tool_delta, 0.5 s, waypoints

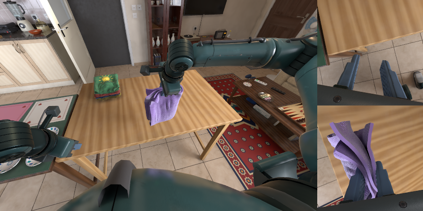R 17 303 392, -19 87 45, -24 -48 84, 18. L -309 391 196, -12 90 42, 96 22 -20, 36. Base. Head -15 45. Camera 1395, 0 71 71, 100 0 0

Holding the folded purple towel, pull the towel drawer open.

R506481460518499501491 L500500500 B500500500
